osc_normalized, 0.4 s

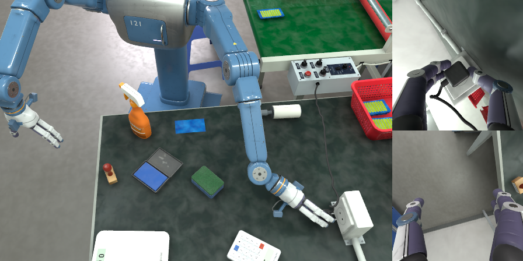R 659 -225 893, 0 0 -100, 0 100 0, 126, tips 0 -75 146, 12 74 147, -12 74 147. L 700 691 807, 33 90 -29, -62 -3 -79, 35, tips 0 27 144, 12 -20 146, -12 -31 147. Camera 1135 399 1776, -56 -12 -82, -21 98 0

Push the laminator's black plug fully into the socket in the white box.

[0.000, 0.000, 0.000, 0.000, 0.000, 0.000, -1.00, 0.000, 0.000, 0.000, 0.000, 0.000, 0.000, 0.000, 0.000, 0.000, 0.005, 0.002, 0.000, 0.015, 0.005, 0.001, 0.68, 0.000, 0.000, 0.000, 0.000, 0.000, 0.000, 0.000, 0.000, 0.000]
